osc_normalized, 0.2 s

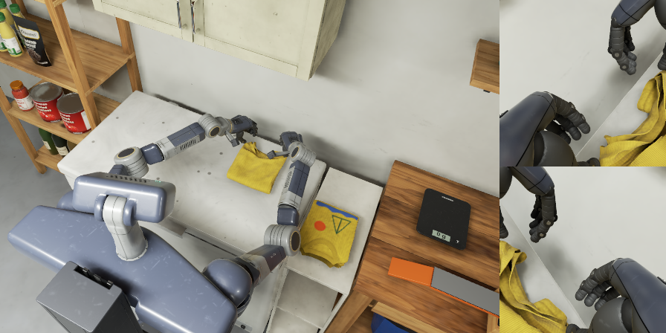R 783 -98 61, 28 19 -94, 79 51 34, 31, tips 15 24 124, 21 70 125, 4 70 125, -12 71 122, -28 73 110. L 773 54 59, 31 -15 -94, -85 39 -34, 32, tips 15 -24 125, 21 -70 126, 4 -70 125, -13 -70 122, -28 -72 109. Base. Camera -236 -373 1211, 59 24 -77, 44 -90 5

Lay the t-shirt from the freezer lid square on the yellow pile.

[0.041, 0.005, 0.051, 0.015, -0.016, 0.000, 0.36, 0.000, 0.000, 0.000, 0.000, 0.000, 0.000, 0.000, 0.000, 0.000, 0.000, 0.000, 0.000, 0.000, 0.000, 0.000, 0.033, 0.002, 0.056, 0.000, -0.017, -0.006, 0.34, 0.000, 0.000, 0.000, 0.000, 0.000, 0.000, 0.000, 0.000, 0.000, 0.000, 0.000, 0.000, 0.000, 0.000, 0.000, 0.000, 0.000, 0.000]
